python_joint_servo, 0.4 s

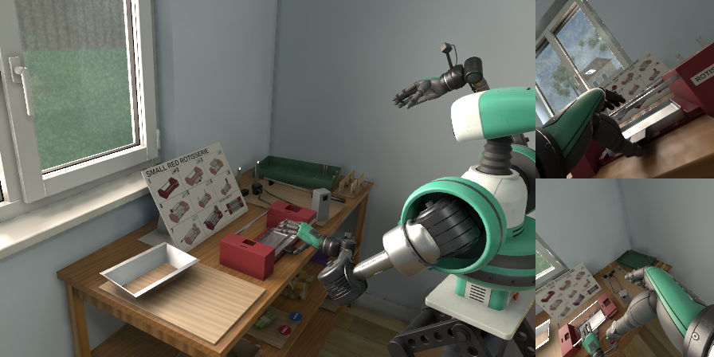R joints 95 76 -32 126 -96 97 -74, 402 -252 555, 49 57 -66, 73 -68 -3, 96, tips 15 -12 123, 21 106 124, 4 106 125, -13 107 122, -28 104 102. L joints 46 13 -80 75 -48 -78 104, 602 24 62, 77 19 -61, -59 -15 -79, 91, tips 15 7 124, 21 -99 126, 4 -99 125, -13 -99 122, -28 -99 105. Torso joints 291. Base. Camera -209 1012 789, 64 -68 -37, -71 -70 5
right.servo_j([1.650, 1.323, -0.557, 2.204, -1.683, 1.692, -1.299])
right.gripper.move(0.096)
right.move_thumb(0.015, -0.012, 0.123)
right.move_index(0.021, 0.106, 0.124)
right.move_middle(0.004, 0.106, 0.125)
right.move_ring(-0.013, 0.107, 0.122)
right.move_little(-0.028, 0.104, 0.102)
left.servo_j([0.802, 0.224, -1.399, 1.309, -0.833, -1.360, 1.817])
left.gripper.move(0.091)
left.move_thumb(0.015, 0.007, 0.124)
left.move_index(0.021, -0.099, 0.126)
left.move_middle(0.004, -0.099, 0.125)
left.move_ring(-0.013, -0.099, 0.122)
left.move_little(-0.028, -0.099, 0.105)
torso.move(0.291)
base.move(0.000, 0.000, 0.000)

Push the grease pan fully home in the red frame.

right.servo_j([1.650, 1.322, -0.558, 2.203, -1.684, 1.692, -1.299])
left.servo_j([0.815, 0.214, -1.387, 1.268, -0.828, -1.328, 1.828])
left.gripper.move(0.089)
left.move_thumb(0.015, 0.005, 0.125)
left.move_middle(0.004, -0.100, 0.125)
